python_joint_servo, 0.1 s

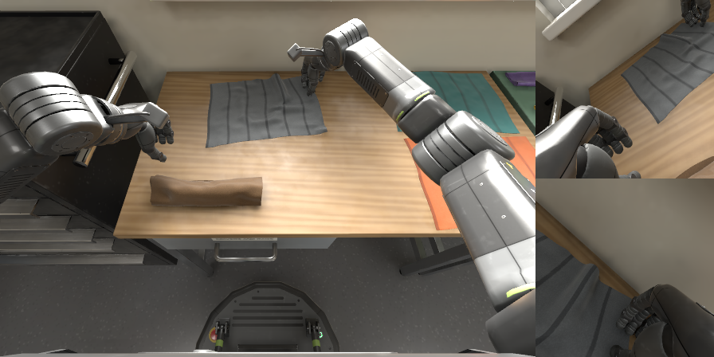R joints 78 16 -62 51 49 -58 24, 727 -120 796, 1 4 -100, 99 16 1, 20, tips 15 30 124, 21 64 125, 4 64 126, -12 65 121, -27 67 109. L joints 54 56 -40 135 49 -93 60, 435 215 882, 0 -7 -100, -100 0 0, 30, tips 15 -24 124, 21 -69 125, 4 -69 125, -12 -70 121, -27 -72 110. Torso joints 204. Base. Head 0 52. Camera 132 1 1273, 51 0 -86, 0 -100 0
right.servo_j([1.353, 0.276, -1.083, 0.895, 0.850, -1.014, 0.423])
right.gripper.move(0.020)
right.move_thumb(0.015, 0.030, 0.124)
right.move_index(0.021, 0.064, 0.125)
right.move_middle(0.004, 0.064, 0.126)
right.move_ring(-0.012, 0.065, 0.121)
right.move_little(-0.027, 0.067, 0.109)
left.servo_j([0.944, 0.980, -0.692, 2.348, 0.858, -1.627, 1.040])
left.gripper.move(0.030)
left.move_thumb(0.015, -0.024, 0.124)
left.move_index(0.021, -0.069, 0.125)
left.move_middle(0.004, -0.069, 0.125)
left.move_ring(-0.012, -0.070, 0.121)
left.move_little(-0.027, -0.072, 0.110)
torso.move(0.204)
base.move(0.000, 0.000, 0.000)
head.move(0.000, 0.907)

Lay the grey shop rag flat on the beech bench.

right.servo_j([1.341, 0.316, -1.074, 0.922, 0.840, -1.030, 0.451])
right.gripper.move(0.021)
right.move_thumb(0.014, 0.029, 0.124)
right.move_middle(0.004, 0.066, 0.127)
left.servo_j([0.945, 0.979, -0.692, 2.347, 0.858, -1.628, 1.040])
left.move_thumb(0.014, -0.024, 0.124)
left.move_middle(0.004, -0.070, 0.125)
left.move_ring(-0.012, -0.070, 0.122)
head.move(-0.002, 0.906)
